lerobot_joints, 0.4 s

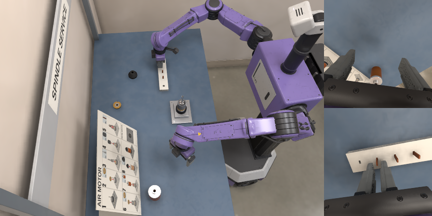R joints 96 58 77 85 -56 -100 63, 557 -354 47, 0 0 -100, 10 99 0, 16. L joints 146 13 14 81 3 -80 66, 570 246 194, 1 0 -100, -52 85 0, 94. Torso joints 720. Base. Camera 722 618 1354, -8 -46 -88, -98 18 0
{"right_j1.pos": 95.8, "right_j2.pos": 58.0, "right_j3.pos": 77.4, "right_j4.pos": 85.4, "right_j5.pos": -55.7, "right_j6.pos": -99.5, "right_j7.pos": 63.4, "right_grip.pos": 17, "left_j1.pos": 145.7, "left_j2.pos": 12.8, "left_j3.pos": 13.7, "left_j4.pos": 81.5, "left_j5.pos": 2.9, "left_j6.pos": -79.7, "left_j7.pos": 66.4, "left_grip.pos": 100, "t1.pos": 720.2, "forward.pos": 0.0, "left.pos": 0.0, "turn_left.pos": 0.0}

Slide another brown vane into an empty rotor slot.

{"right_j1.pos": 95.8, "right_j2.pos": 58.1, "right_j3.pos": 77.4, "right_j4.pos": 85.5, "right_j5.pos": -55.7, "right_j6.pos": -99.5, "right_j7.pos": 63.5, "right_grip.pos": 0, "left_j1.pos": 145.7, "left_j2.pos": 12.8, "left_j3.pos": 13.7, "left_j4.pos": 81.5, "left_j5.pos": 2.9, "left_j6.pos": -79.7, "left_j7.pos": 66.4, "left_grip.pos": 100, "t1.pos": 720.1, "forward.pos": 0.0, "left.pos": 0.0, "turn_left.pos": 0.0}
